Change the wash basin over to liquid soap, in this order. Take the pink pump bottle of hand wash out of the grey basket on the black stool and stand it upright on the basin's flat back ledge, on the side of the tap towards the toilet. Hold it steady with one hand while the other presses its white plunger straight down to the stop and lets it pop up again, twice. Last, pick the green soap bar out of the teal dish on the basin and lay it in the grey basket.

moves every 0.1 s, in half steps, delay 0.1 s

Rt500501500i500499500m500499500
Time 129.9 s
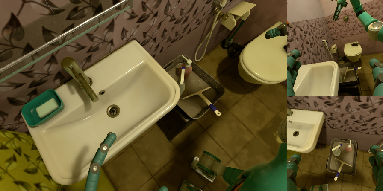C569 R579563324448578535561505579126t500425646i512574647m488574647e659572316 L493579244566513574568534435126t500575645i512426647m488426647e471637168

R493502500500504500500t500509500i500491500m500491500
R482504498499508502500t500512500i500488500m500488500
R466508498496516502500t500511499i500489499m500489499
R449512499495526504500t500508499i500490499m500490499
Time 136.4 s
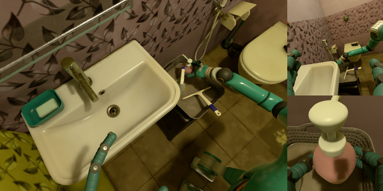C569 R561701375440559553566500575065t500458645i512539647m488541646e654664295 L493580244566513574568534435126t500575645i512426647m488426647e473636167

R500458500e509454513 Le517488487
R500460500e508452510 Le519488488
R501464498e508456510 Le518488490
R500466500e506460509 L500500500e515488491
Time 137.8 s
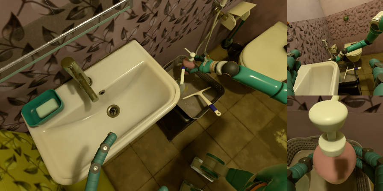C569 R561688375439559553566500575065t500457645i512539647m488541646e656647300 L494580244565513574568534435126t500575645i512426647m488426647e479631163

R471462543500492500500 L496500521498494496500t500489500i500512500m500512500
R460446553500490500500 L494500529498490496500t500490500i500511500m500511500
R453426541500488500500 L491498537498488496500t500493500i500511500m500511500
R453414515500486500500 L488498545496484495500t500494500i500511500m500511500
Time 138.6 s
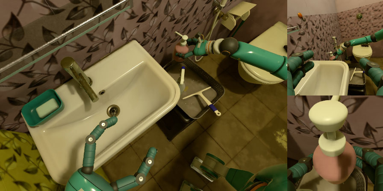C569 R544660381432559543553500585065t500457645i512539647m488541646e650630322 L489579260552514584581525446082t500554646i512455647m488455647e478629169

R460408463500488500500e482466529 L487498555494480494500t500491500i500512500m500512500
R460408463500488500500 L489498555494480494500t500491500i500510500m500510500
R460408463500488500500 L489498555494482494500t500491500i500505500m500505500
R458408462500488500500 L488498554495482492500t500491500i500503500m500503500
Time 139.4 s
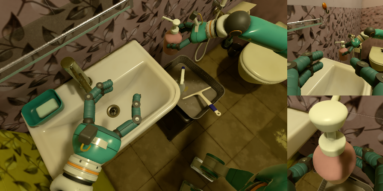C569 R523619362425559528535500594065t500457645i512539647m488541646e637610336 L483579286527518595595513471044t500534645i512473646m488473646e477622181

R437428453500486500500 L487498555494482494500t500490498i500505499m500505499
R431436452500486500500 L487496555494482494500t500498500i500499500m500499500
R421450448502486501500 L487496555496480495500i500498500m500498500
R414464446501488503500e405502512 L488498554496480495500
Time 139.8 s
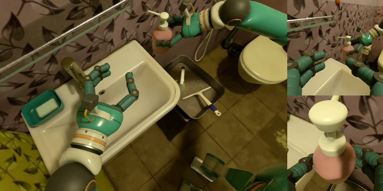C569 R511607353423560522527500596065t500457645i512539647m488541646e622602341 L480578297517520596598508481039t500529645i512473646m488473646e478617189

R409478445499488502500e396518503 L489498552495482492500
R410486448500488500500 L490498550495484492500
R416494457502490501500 L490498546496484495500
R425502465501492503500 L492498540497486498500
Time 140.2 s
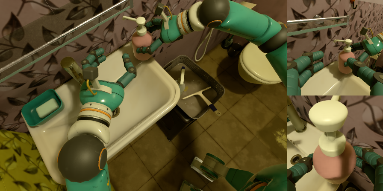C569 R492603342421560515519500598065t500457645i512539647m488541646e600605340 L477578308505523597600503494043t500531646i512470646m488470646e480613197

R437510477 L494496532497488498500
R445514487 L496498526498492496500
R458514492 L497500517499494497500
R471510494 L496500510498496499500
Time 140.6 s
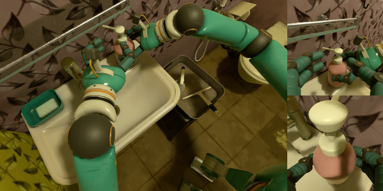C569 R478606338421559513517501599065t500457645i512539647m488541646e589607338 L476578315499525597600500501043t500531646i512470646m488470646e482610202

R486504496 L499498506
hold
R502498501
R502498501 L501500498
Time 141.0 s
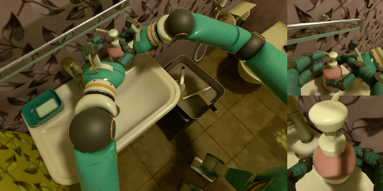C569 R475607337420559513517501599065t500457645i512539647m488541646e587608337 L475578316497526597600500503043t500531646i512470646m488470646e482610202

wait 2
R500500500 Lt500495500i500505500m500505500
R500504500
R500508500 Lt500495500i500505500m500505500
R501508498 Lt500495500i500505500m500505500
R501508498 Lt500495500i500505500m500505500
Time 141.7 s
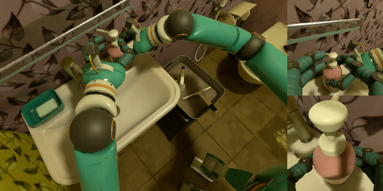C569 R475609337420559513517501599065t500457645i512539647m488541646e588609337 L475578316497526597600500503033t500526646i512475646m488475646e482610202

R503508499 Lt500495500i500505500m500505500
R502508501 Lt500495500i500505500m500505500
R500508500 Lt500495500i500505500m500505500
R500498500 Lt500495500i500505500m500505500
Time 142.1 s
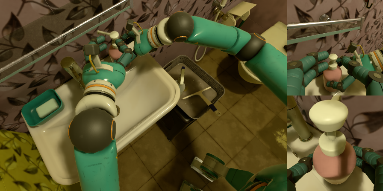C569 R476610337420559513517501599065t500458645i512539647m488541646e588609337 L475578316497526597600500503021t500519646i512481646m488481646e482610202

Lt500495500i500505500m500505500
Lt500495500i500505500m500505500
Lt500495500i500505500m500505500
Lt500495500i500505500m500505500
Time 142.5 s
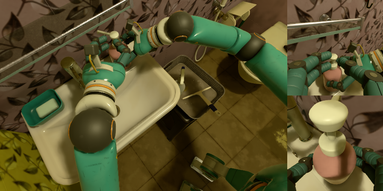C569 R476610337420559513517501599065t500458645i512539647m488541646e588609337 L475578316497526597600500503009t500513646i512487647m488487647e482610202

Lt500495500i500505500m500505500
Lt500495500i500505500m500505500
L500500504t500496500i500505500m500505500
R500502500 L499504516t500495498i500503499m500503499
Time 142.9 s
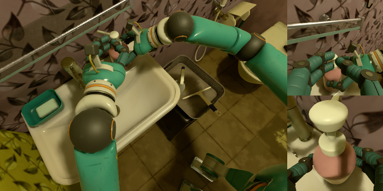C569 R476610337420559513517501599065t500458645i512539647m488541646e588609337 L475578316497526597600500503000t500507646i512493647m488493647e482610203

R500504500 L500508533t500486493i500511495m500511495
L497514557t500477486i500518490m500518490
L496518571
L496516563t500487493i500511495m500511495
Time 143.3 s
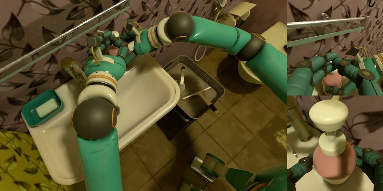C569 R476610337420559513517501599065t500458645i512539647m488541646e588609337 L475580325498526596600500502000t500501643i512497645m488497645e486606210

L498514544t500494497i500505498m500505498
R499504497 L499516521t500501500i500501500m500501500
L499522506t500502500i500499500m500499500
L498528499i500499500m500499500
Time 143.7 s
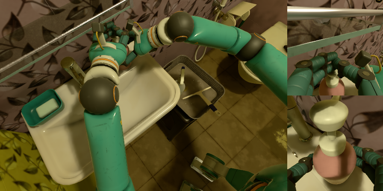C569 R476610337420559513517501599065t500458645i512539647m488541646e588609337 L475584333498526597600500502000t500503644i512496646m488496646e489605213

L500532500
L500538500
L499544502
L497544501
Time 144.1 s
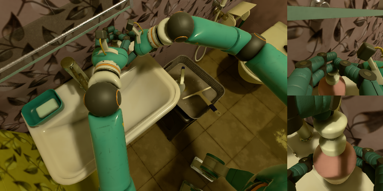C569 R476610337420559513517501599065t500458645i512539647m488541646e588609337 L475588333497524597600501503000t500504644i512495646m488495646e489609212

L497542501
L496544502
hold
Lm500502500
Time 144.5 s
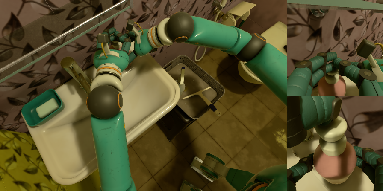C569 R476610337420559513517501599065t500458645i512539647m488541646e588609337 L475588333497522598600501503000t500504644i512495646m488494646e489610211

hold
hold
L496520502e504500505
L496498502e504486509
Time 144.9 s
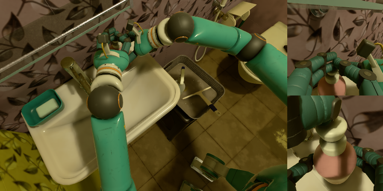C569 R476610337420559513517501599065t500458645i512539647m488541646e588609337 L475588333497522597600501503000t500504644i512495646m488494646e489610212

L496478502
L497470501m500502500
L497478501i500501500
L500490500
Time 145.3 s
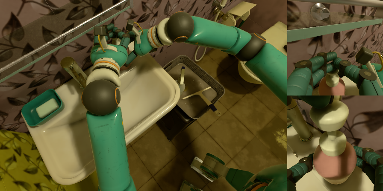C569 R476610337420559513517501599065t500458645i512539647m488541646e588609337 L475583333497526597600500503000t500504644i512495646m488495646e489605214

L500516500t500499500
L500536500
L499544502
L499548502
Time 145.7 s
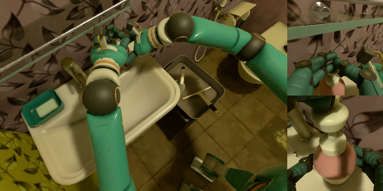C569 R476610337420559513517501599065t500458645i512539647m488541646e588609337 L475586333497525597600500503000t500504644i512496646m488495646e489608213

L499550502
L499552502
L496554502
hold
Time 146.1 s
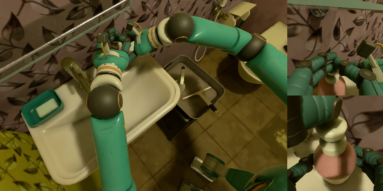C569 R476610337420559513517501599065t500458645i512539647m488541647e588609337 L475588333497521598600501503000t500504644i512496646m488494647e489610211

hold
hold
hold
hold
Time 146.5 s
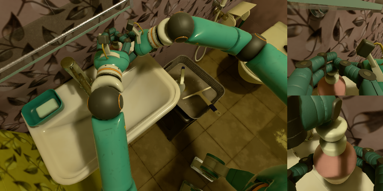C569 R476610337420559513517501599065t500458645i512539647m488541647e588609337 L475588333497521598600502502000t500504644i512496646m488494647e489611211

L495524504
L495498504
L495476504
L498466499
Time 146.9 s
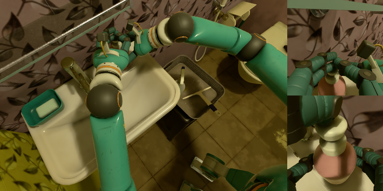C569 R476610337420559513517501599065t500458645i512539647m488541646e588609337 L475586333497524597600501503000t500504644i512496646m488495646e488606213

L503476483e495494497
Rt500516498i500486498m500487499 L509484463497500501500t500499500m500501499
Rt500505500i500495500m500496500 L513494435494500499500t500510502i500491502m500492501
Rt500499500i500501500m500501500 L516492411491500499500t500528503i500480502m500481502
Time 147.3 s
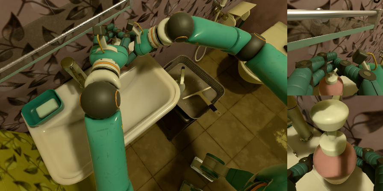C569 R476610337420559513517501599065t500458645i512539647m488541647e588609337 L476582328497527596600500503000t500504644i512495646m488495646e485607208

Rt500498500i500502500m500502500 L505498397488496500500t500538501i500468501m500469501
Rt500497500i500503500m500503500 L488504395485490498500t500531499i500474500m500474500e467514437
R499504502t500496500i500504500m500504500 L460512406480484497500i500479499m500478499e471504444
R502500501t500489500i500513500m500511500 L435518419478480498500t500506499i500488499
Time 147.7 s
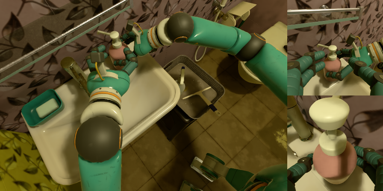C569 R476610337420559513517501599071t500455646i512542647m488544647e588609337 L475582306493536593600500508058t500541646i512466648m488466648e478610195

R514494500 L421522430476476497500m500493499
R533490497 L415522435476474497500
R563490494 L414522437476474497500
R586490495 L414526441476472497500
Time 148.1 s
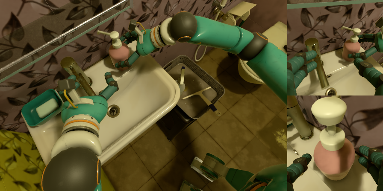C569 R480609336420559513517501599092t500445646i512554647m488554647e595608339 L458587291478551583597501525071t500544645i512457647m488457647e473606186

R598488502500502500500 L415532451476470497500e491482485
R602488510500504500500 L416538464477470495500e497484498
R603490520498504499500e612472502 L418544480480468494500e500484512
R603488527498506499500e610476494 L421546491480468494500
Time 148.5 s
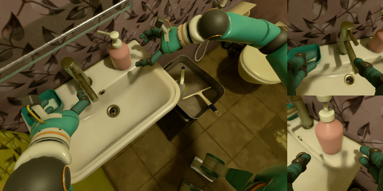C569 R502606337420558515518500598093t500444646i512554647m488554647e618603341 L440594280464565566589503545071t500544645i512457647m488457647e472602185

R602488529500508500500e608484485 L427554504480468494500
R600486529502508501500e596506478 L432554514483466494500
R600488529500506500500e576536472 L438554520485468493500
R599488531500506500500 L447548521487474494500
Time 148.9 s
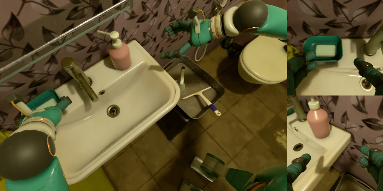C569 R523604342421558519523499597093t500444646i512554647m488554647e638605337 L424606281454576546576507565071t500544645i512457647m488457647e475597194

R591490529500508500500 L462536516490480496500
R578490526500508500500 L476520511494488499500
R558494517 L490510505
R536496511500502500500 L496502502500498500500
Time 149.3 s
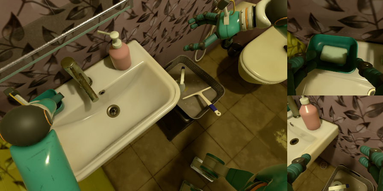C569 R541601348422558523527499596093t500444646i512555647m488554647e647614331 L417613283451580535568509573071t500544645i512457647m488457647e478593202

R517498506
hold
hold
L500502500
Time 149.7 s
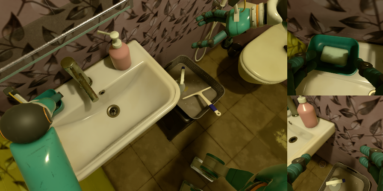C569 R545601349422558523528499596093t500444646i512555647m488554647e648615330 L416613284451580535567509573071t500544645i512457647m488457647e478593202

hold
hold
L493506503500506500500
L487512506500512500500
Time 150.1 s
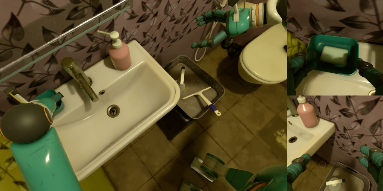C569 R545601349422558523528499596093t500444646i512555647m488554647e648615330 L416613284451580535568509573071t500544645i512457647m488457647e478593202

L478518512501518503500
L472522515501522503500
L475522513502520501500
L483516508502514501500
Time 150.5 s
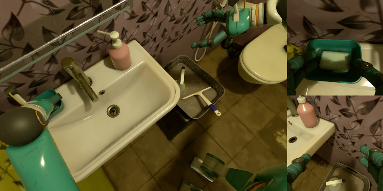C569 R545601349422558523528499596093t500444646i512555647m488554647e648615330 L411618287457579543578509562071t500544645i512457647m488457647e479592204

L491516504
L496520502500502500500
L498518499500498500500t500495500i500503500m500503500
L497508498500492500500t500498500m500502500
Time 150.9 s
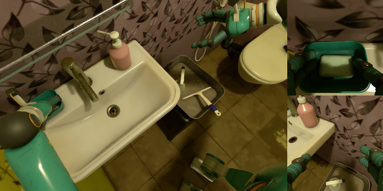C569 R545601349422558523528499596093t500444646i512555647m488554647e648615330 L410622287458579544579509560069t500543645i512457647m488457647e479592204

L495502497500480500500t500495500i500504500m500504500
L496502500500472500500t500493500i500505500m500506500
L496502502500468500500t500491499i500506499m500508499
L496502502500468500500t500491499i500506499m500509499
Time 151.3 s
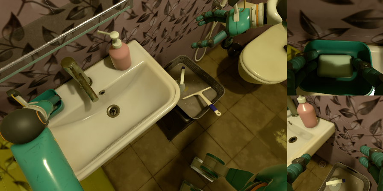C569 R545601349422558523528499596093t500444646i512555647m488554647e648615330 L409622287451579537570509571064t500541646i512461647m488458647e481591207

L498504503500468500500t500493499i500503499m500508499
L498506503500470500500t500496500i500499500m500507500
L498510503500482500500t500498500m500507500
L496514500i500497501m500506500e506490509
